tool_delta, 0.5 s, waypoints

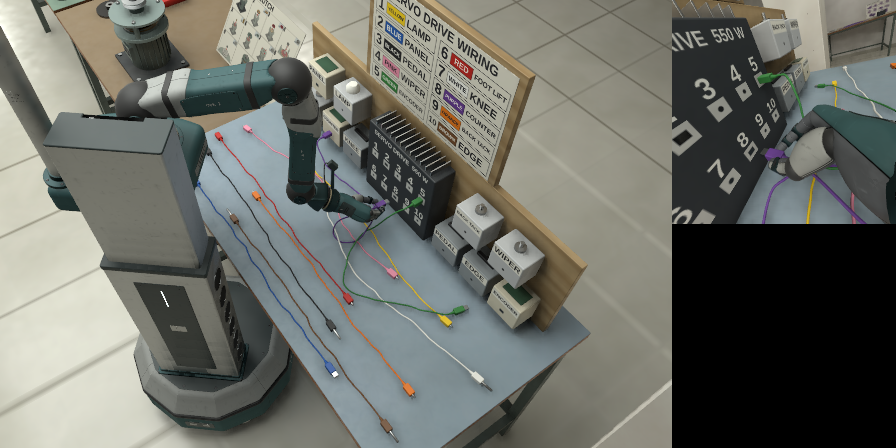R 119 1292 1020, 63 53 56, 63 8 -78, 5, tips 15 33 124, 16 60 125, 7 45 63. Base. Camera 2158, 0 80 59, 100 0 0

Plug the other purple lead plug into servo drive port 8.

R510502516502496496495t500507498i501494498m500500500 B500500500
